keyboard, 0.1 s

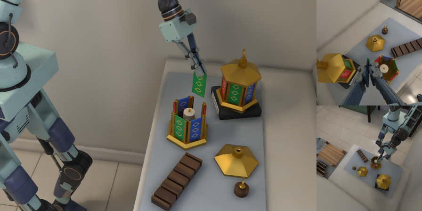R 131 808 965, 45 82 -36, -62 0 -79, 3. Base. Camera 1073, 0 71 71, 100 0 0

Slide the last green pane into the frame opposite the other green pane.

> f3 x3
